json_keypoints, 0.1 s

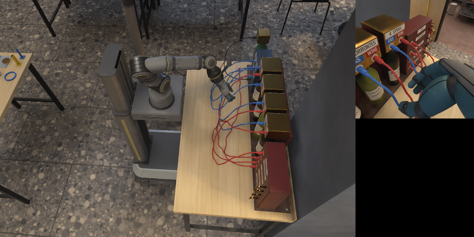R 439 -71 367, 53 26 -81, 18 -96 -19, 24, tips 13 21 104, 18 58 105, 3 57 105. Base. Camera 296 -903 1476, -9 52 -85, 100 8 -5
{"arm": {"points": [376.0, -101.9, 464.4, 435.1, -49.4, 371.5, 443.0, -92.3, 362.8], "thumb": [13.1, 20.7, 104.2], "index": [17.9, 58.0, 105.1], "middle": [3.5, 57.5, 105.2]}, "base": [0.0, 0.0, 0.000]}

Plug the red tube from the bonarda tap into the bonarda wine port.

{"arm": {"points": [374.2, -41.6, 464.3, 413.5, 13.1, 362.5, 425.6, -29.0, 354.3], "thumb": [13.1, 20.5, 104.2], "index": [17.9, 58.6, 105.2], "middle": [3.4, 58.0, 105.0]}}
